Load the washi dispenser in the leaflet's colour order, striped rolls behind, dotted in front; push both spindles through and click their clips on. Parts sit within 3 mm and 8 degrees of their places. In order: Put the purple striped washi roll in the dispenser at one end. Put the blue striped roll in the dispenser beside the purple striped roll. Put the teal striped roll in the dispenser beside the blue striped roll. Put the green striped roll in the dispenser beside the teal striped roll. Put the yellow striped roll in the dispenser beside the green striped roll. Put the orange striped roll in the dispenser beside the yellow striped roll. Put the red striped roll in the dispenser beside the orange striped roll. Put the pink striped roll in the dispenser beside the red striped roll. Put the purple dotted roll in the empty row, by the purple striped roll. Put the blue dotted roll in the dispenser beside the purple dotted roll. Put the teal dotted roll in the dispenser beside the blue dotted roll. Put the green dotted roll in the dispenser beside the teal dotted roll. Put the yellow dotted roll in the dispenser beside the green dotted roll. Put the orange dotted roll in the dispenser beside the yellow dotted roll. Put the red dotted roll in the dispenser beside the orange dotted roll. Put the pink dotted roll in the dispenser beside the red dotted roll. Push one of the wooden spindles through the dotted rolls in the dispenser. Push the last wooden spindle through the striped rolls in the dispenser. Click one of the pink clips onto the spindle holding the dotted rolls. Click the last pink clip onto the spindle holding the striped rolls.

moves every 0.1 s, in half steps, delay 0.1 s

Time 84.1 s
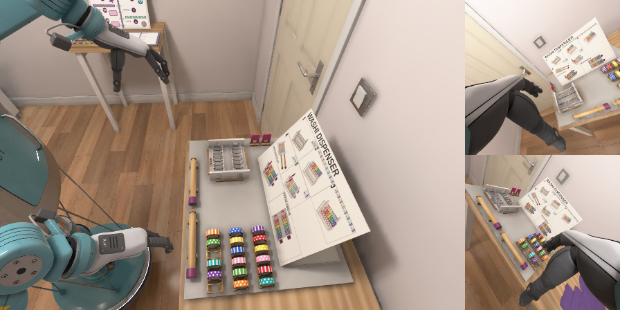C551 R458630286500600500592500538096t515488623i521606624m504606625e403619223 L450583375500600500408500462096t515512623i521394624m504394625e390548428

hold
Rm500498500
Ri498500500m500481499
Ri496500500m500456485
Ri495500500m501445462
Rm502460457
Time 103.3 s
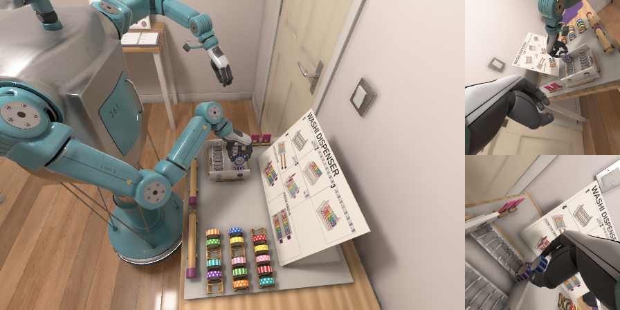C551 R516664384502597474600500509021t515521624i516571625m506545563e452634334 L499636461517599502436509576016t516469624i524438625m506438625e421583524

R502552499e491508496
R502546487e492510486
R502530487e493508488
R500516493e496504493
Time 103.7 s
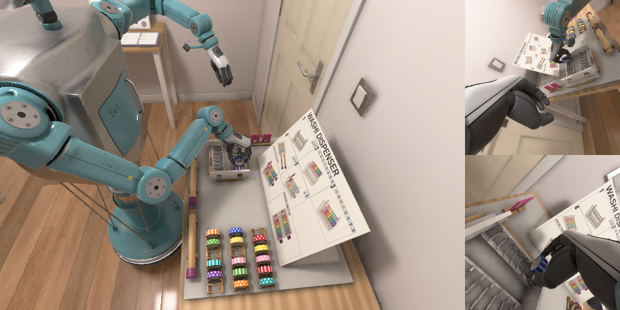C551 R517673384502597474600500509021t515521624i516571625m506545563e451636333 L499636461517599502436509576016t516469624i524438625m506438625e421583524

hold
R499500498
hold
R500500500
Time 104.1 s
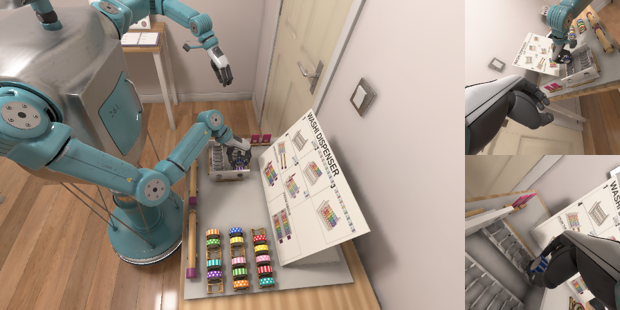C551 R517674383503597474600500509021t515521624i516571625m506545563e450636333 L499636461517599502436509576016t516469624i524438625m506438625e421583524

R501508497500502500500
R499514494498502501500
R497510499
R499504505502500499500
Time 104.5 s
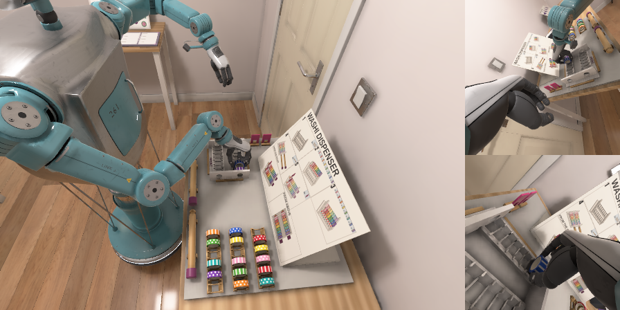C551 R516676382502596473600500508021t515521624i516571625m506545563e450636333 L499636461517599502436509576016t516469624i524438625m506438625e421583524

R500500504509500499500
R502502499514500501500
R500502493520500502500
R499502491525500504500
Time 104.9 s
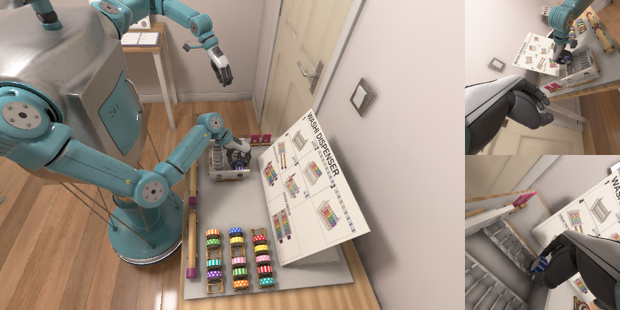C551 R516676383502598481600500508021t515521624i515571625m506545563e448638330 L499636461517599502436509576016t516469624i524438625m506438625e421583524

R500502488527500503500
R501502490524500502500t502509498i501491498
R501504495514500501500t500503500i500497500
R501508497t500499500i500501500
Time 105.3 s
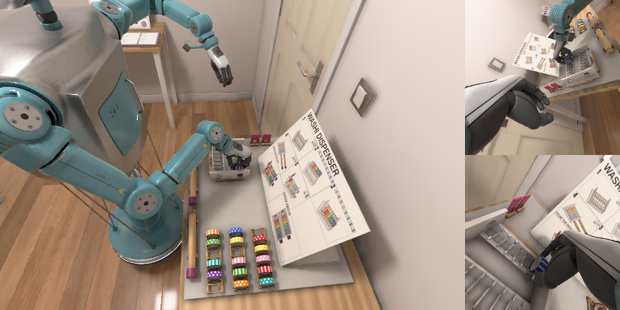C551 R516677382500600498600500508022t516521624i515571625m506545563e445640325 L499636461517599502436510576016t516469624i524438625m506438625e421583524

R500506500i500501500
Rt499499500i500502500
Rt500498500i500502500
Rt500495500i500505500m500500502
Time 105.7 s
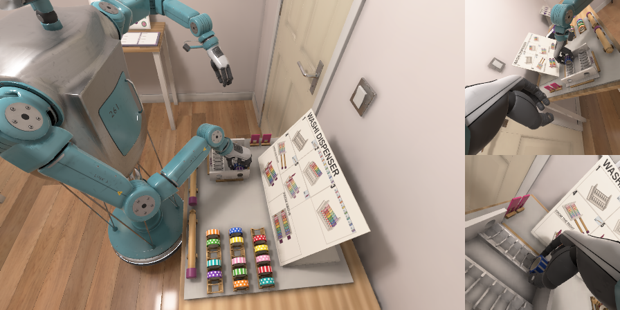C551 R516678382500600499600500508025t515519625i515574625m506545563e445640325 L499636461517599502436509576016t516469624i524438625m506438625e421583524

Rt500496500m500499506
Rm500498507
R500498500m500499507
R500484500m500500505
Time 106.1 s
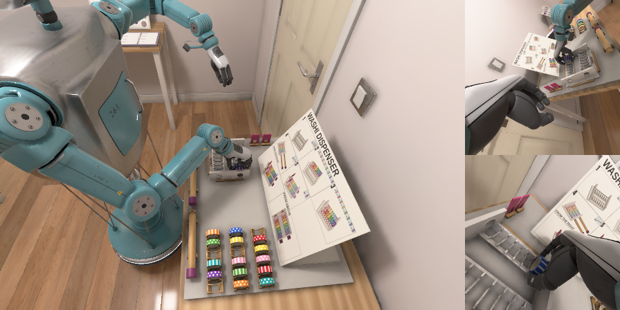C551 R516678382500600499600500508030t515515625i515578625m506543569e445640325 L499636461517599502436509576016t516469624i524438625m506438625e421583524

R501468497m500501504
R497454488
R492450470
R486464441
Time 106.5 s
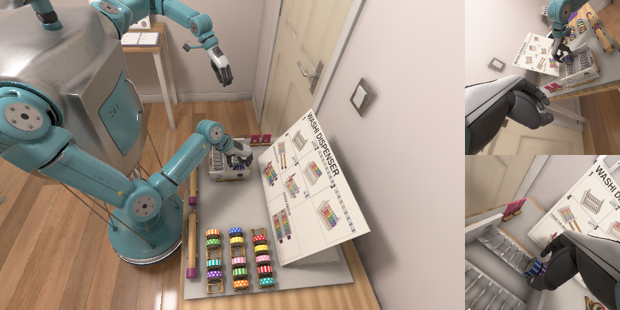C551 R516672381500600499600500508031t515515625i515578625m506544574e446639324 L499636461517599502436509576016t516469624i524438625m506438625e421583524

R480486414e479500424
R475498399
R475500394
R475500394
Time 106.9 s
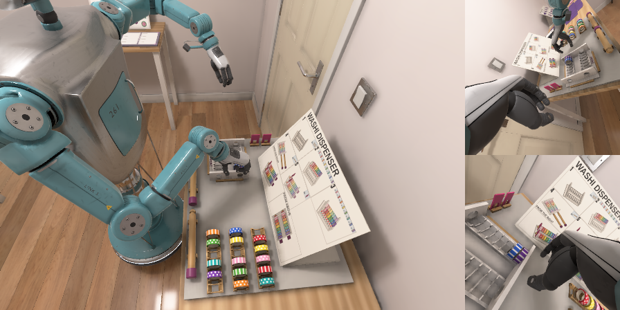C551 R512667365500600499600500508031t515515625i515578625m506544574e442639309 L499636461517599502436510576016t516469624i523438625m506438625e421583524

R475500394
R474500392
R474500392
R474500392
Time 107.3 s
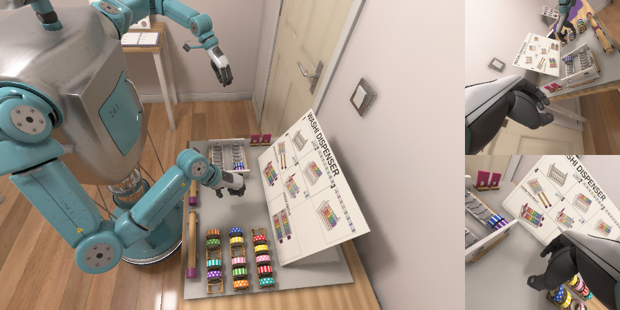C551 R506667339500600499600500508031t515515625i515578625m506544574e428635287 L499636461517599502436510576016t516469624i524438625m506438625e421583524

R477502393e443452418
R477502393
R475500394
R473500395
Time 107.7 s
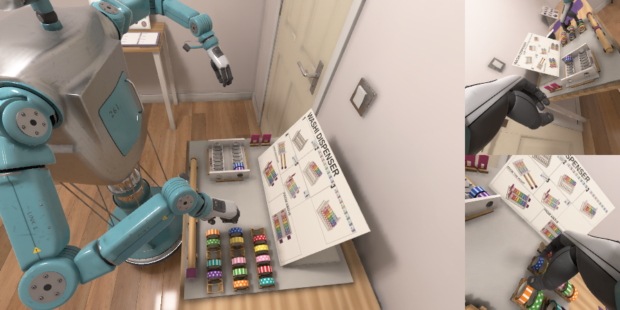C551 R502667319500600499600500508031t515515625i515578625m506544574e419627274 L499636461517599502436510576016t516469624i524438625m506438625e421583524

R475502399502500499500
R481514416
R488528440
R493532467
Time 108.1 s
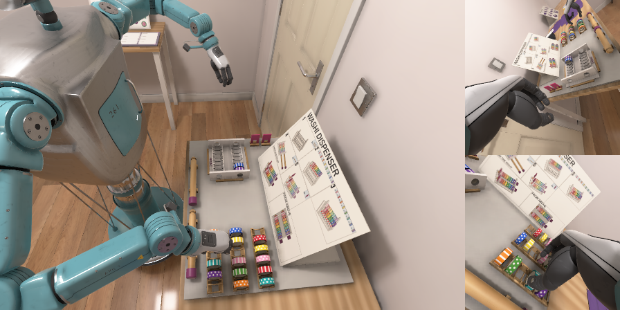C551 R496669297501600500600499509031t515515625i515578625m506544574e407612262 L499636461517599502436510576016t516469624i524438625m506438625e421583524

R497528488
R499516498
hold
hold
